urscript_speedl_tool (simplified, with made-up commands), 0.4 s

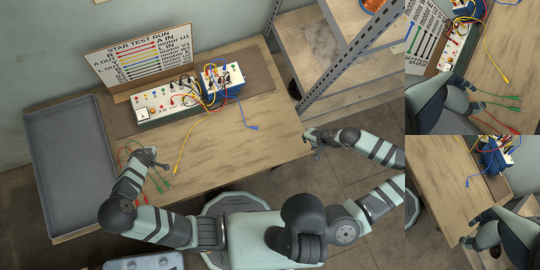R 439 1296 276, 18 94 -27, -55 33 77, 17, tips 13 18 105, 13 60 106, 5 36 62, -8 34 55. L -196 1249 194, 0 92 -39, -2 -39 -92, 17, tips 13 -19 105, 13 -60 106, 5 -37 63, -8 -34 56. Base. Camera 2268, 0 97 24, 100 0 0

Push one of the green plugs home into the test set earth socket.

right: speedl(in_tool([0.000, 0.000, 0.000, 0.00, 0.00, 0.00]), a=5)
right: rq_move(201)
right: set_thumb([0.000, 0.000, 0.000])
right: set_index([0.000, 0.000, 0.000])
right: set_middle([0.000, 0.000, 0.000])
right: set_ring([0.000, 0.000, 0.000])
left: speedl(in_tool([0.001, 0.004, 0.108, 0.01, 0.34, 0.59]), a=5)
left: rq_move(200)
left: set_thumb([0.000, 0.000, 0.000])
left: set_index([0.000, 0.000, 0.000])
left: set_middle([0.000, 0.000, 0.000])
left: set_ring([0.000, 0.000, 0.000])
set_base([0.000, 0.000, 0.000])
